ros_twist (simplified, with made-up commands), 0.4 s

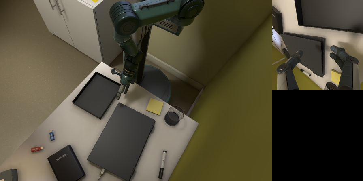R 18 -387 100, 3 -57 -82, -7 82 -57, 63, tips 0 -41 123, 10 36 123, -10 36 123. Camera 240 -726 976, -17 41 -90, 87 49 6

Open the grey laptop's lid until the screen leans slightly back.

twist: {linear: {x: 0.021, y: -0.032, z: -0.029}, angular: {x: -0.64, y: -0.01, z: 0.03}}
gripper: {position: 0.062}
thumb: {thumb_x: 0.000, thumb_y: 0.003, thumb_z: -0.003}
index: {index_x: 0.000, index_y: 0.004, index_z: 0.001}
middle: {middle_x: 0.000, middle_y: 0.008, middle_z: 0.000}
